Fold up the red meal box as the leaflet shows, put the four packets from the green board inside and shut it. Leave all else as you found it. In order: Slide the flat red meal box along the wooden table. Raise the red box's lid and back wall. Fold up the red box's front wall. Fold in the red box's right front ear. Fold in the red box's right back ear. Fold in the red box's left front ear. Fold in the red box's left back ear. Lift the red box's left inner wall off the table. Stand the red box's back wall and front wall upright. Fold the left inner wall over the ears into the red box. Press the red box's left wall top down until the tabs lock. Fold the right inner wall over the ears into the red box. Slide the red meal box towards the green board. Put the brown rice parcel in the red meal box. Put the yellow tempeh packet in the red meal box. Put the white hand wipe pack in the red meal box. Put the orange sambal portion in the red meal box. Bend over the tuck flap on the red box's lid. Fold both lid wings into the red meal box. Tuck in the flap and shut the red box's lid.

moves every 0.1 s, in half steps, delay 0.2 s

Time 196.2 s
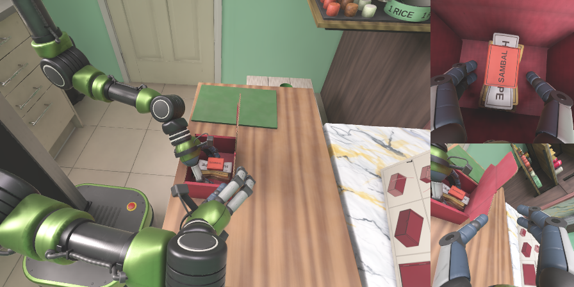C549 R507611321545526586560420493050t500466645i512533647m488533646e411590297 L496660365556583500491506401085t500551645i512450647m488448646e388603417

R500498504
R499498520498500495500 Lm500502501
R501500541498500490500
R505502565497500487500 Lt500501500m500503501
R507502582499500488500
R508500594499500488500
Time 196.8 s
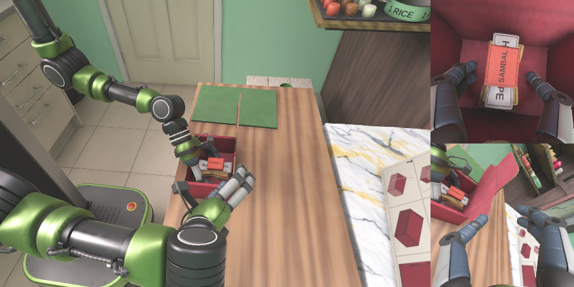C549 R508611323545525586558419493050t500466645i512533647m488533646e410591298 L496660365556583500491506401085t500551645i512450647m488448646e388603417

R510500595500500487500
R505502581498500474500 Lt500501500m500504502
R501502564494500459500
R492502537492502449500
R485504520493504444500
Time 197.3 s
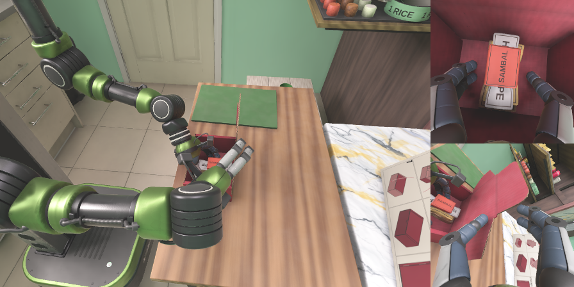C549 R510612341548521585550413494050t500466645i512533647m488533646e407593305 L496660365556583500491506401085t500551645i512450647m488449646e388603417

R483504507493504444500
R481506506493506444500
R479510505493510444500 Lt500502501
R479514505494512441500t500499501 Lm500505502
R478518504493514438500i500499499
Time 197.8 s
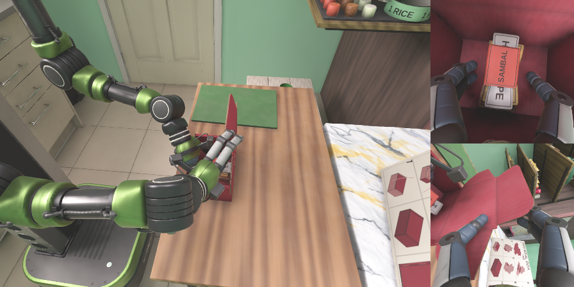C549 R507612346554506584514401498050t500466645i512534647m488533646e394599308 L496660365556583500492506401085t500551645i512450647m488448647e388603417

R479522505494516436500 Lt500502500m500505501
R479532505495520435500t500496501i500498499 Lt500501500i500501500m500502501
R482542504498522434500t500495501 Lt500494500i500505500m500505500
R486552502500520448500t500494501 Lt500488500i500509500m500509500
R494556499501518467500t500493501i500497500 Lt500485499i500510500m500511500
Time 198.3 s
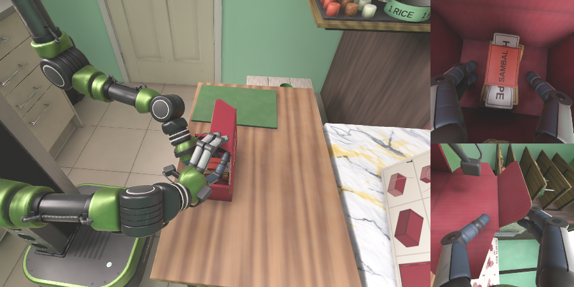C549 R503615347560485578472404502047t500470645i512534647m488533646e379602310 L496660365556583500492506401085t500552646i512450647m488449647e388603417

R501552498502512487500t500492501i500496500 Lt500489500i500505500m500511500
R504544500502506501500 Lt500497500i500499500m500508500
R503516499499500502500t500493500i500494499 Lt500503500i500496500m500506500
R502486501498496499500t500493500i500493499 Lt500505500i500495500m500504501
R504458500497492510500i500492499 Lt500506500i500495500m500503501
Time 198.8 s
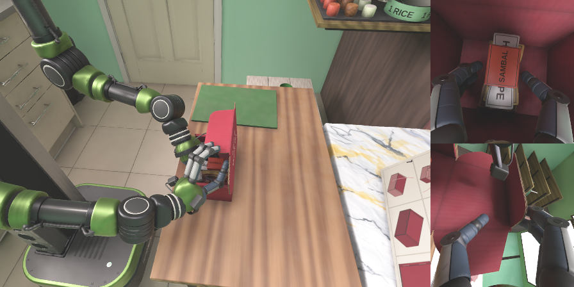C549 R501624347563470572452413506051t500467646i512537647m488533646e375603310 L496660365556583500491506401071t500542645i512459647m488449646e388603417

R507446499497488523500t500499500i500496499 Lt500506500i500496500
R509450491500488540500t500512498i500494499m500493499 Lt500507500i500497500m500502501
R508464480500490547500t500523495i500488497m500486497 L497514501i500498500
R505476455502494548500t500528492i500482496m500481496 L497508501i500498500m500501501
R501484437501496541500t500495501i500503501m500505501 L500498500
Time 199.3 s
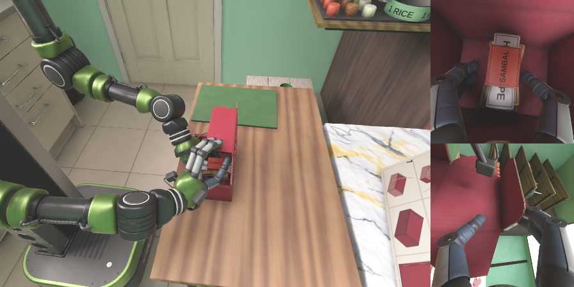C549 R502617347561478576461408504052t500463645i512532646m488532646e376602310 L496660365556583500491506401075t500544645i512453647m488450646e388603417

R495488421502496530500i500510502 L503486499t500505501
R489492416502498521500t500482505i500514503 L503470499498500499500
R480494416503498513500i500506501 L490440502491504486500t500502500
R471498420i500501500 L470418507487508473500t500502500i500499500m500499500
R465502424 L447408516485508463500m500499500
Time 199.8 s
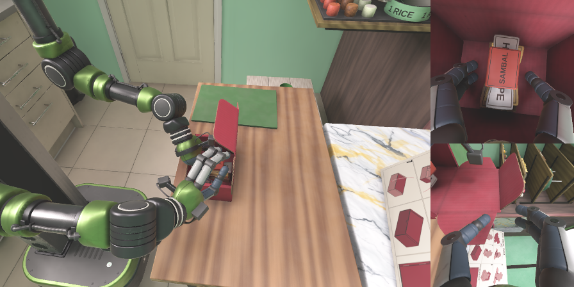C549 R502614334563494578488401502046t500469645i512532647m488531646e380602308 L496659365555584500491505401082t500550646i512451647m488450647e388603417

R465504428 L437410522489504461500
R470504435 L439424527493502465500
R476504445 L447442529496500473500
R486502466 L467464521
R493500483 L482482513
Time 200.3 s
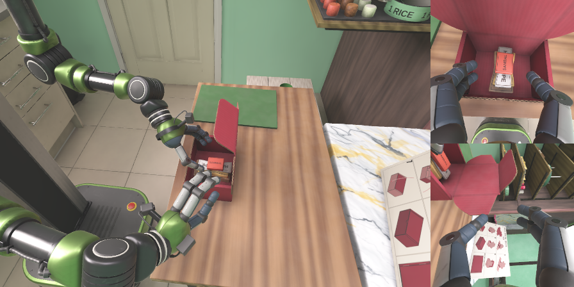C549 R497614319563495578491400501050t500466646i512534647m488533646e379602306 L489643367570571492488500401084t500551646i512450647m488450647e371602424

hold
hold
hold
R502506496512508513500t500503500i500497500m500497500 L500496518500506500500t500497500i500503500m500504500
R505512494526518529500t500507499i500494499m500495500 L502494539500512500500t500489500i500511500m500512500
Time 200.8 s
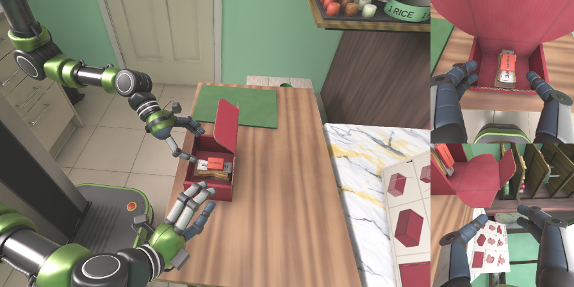C549 R494615314562495578491400501050t500466646i512534647m488533646e379602305 L484637370576564491488500401084t500551646i512450647m488450647e364601427

R507516490542528546500t500502500i500497500m500498500 L506488566502520501500i500511500
R509516491550534560500t500509498i500493499m500493499 L510484581502526501500t500489500i500511500m500512500
R509516491555538569500t500498500i500501500m500501500 L512482591500530500500t500489500i500512500m500512500
R512516495556538574500i500501500 L512482594499530502500t500488500i500512500m500512500
R513516497555538577500 L512482596499530502500t500495500i500503500m500503500
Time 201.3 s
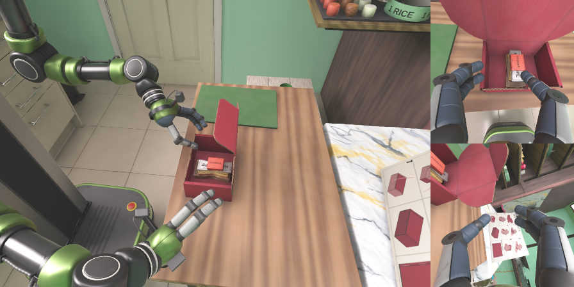C549 R496618312575497566515404477038t500473645i512528646m488528646e378602305 L485635381574565482476500403061t500540646i512462647m488462647e363601424

R514514503551538580500 L514480595501530503500t500490498i500507499m500507499
R516510508547536583500 L523480591502530501500t500496500i500504500m500504500
R518508514545536584500 L536478584502530501500t500490497i500509498m500508498
R519506516541536586500 L556478567502530501500t500479493i500517495m500517495
R518504518538534589500 L572476548503528504500t500495499i500504499m500504499
